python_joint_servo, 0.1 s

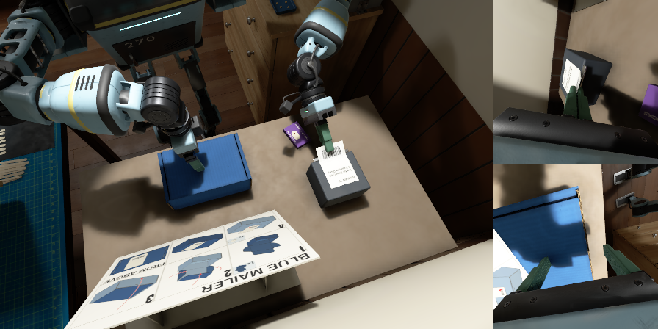R joints 138 16 -97 87 -74 80 -15, 537 -14 94, 5 13 -99, -99 11 -3, 100. L joints 141 58 -120 111 26 -46 -5, 666 311 90, 90 -2 -44, -44 5 -90, 0. Torso joints 343. Base. Camera 888 -14 735, -37 15 -92, 39 92 0
right.servo_j([2.403, 0.285, -1.700, 1.511, -1.294, 1.403, -0.260])
right.gripper.move(0.100)
left.servo_j([2.455, 1.021, -2.094, 1.946, 0.449, -0.800, -0.084])
left.gripper.move(0.000)
torso.move(0.343)
base.move(0.000, 0.000, 0.000)

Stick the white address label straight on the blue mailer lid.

right.servo_j([2.394, 0.288, -1.707, 1.527, -1.309, 1.389, -0.248])
right.gripper.move(0.099)
left.servo_j([2.455, 1.021, -2.093, 1.946, 0.448, -0.800, -0.084])
